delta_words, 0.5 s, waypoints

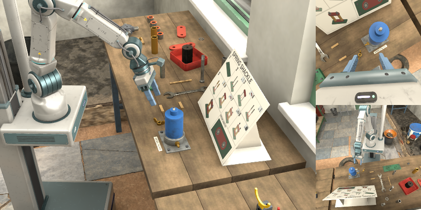R -35 956 1401, 35 93 -10, -22 -2 -98, 64. Base. Camera 1129, -1 58 82, 100 2 0

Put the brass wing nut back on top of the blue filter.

R right 10 down 67 away 46 tipaway 4 ccw 4 tipleft 16 close 14 B500500500
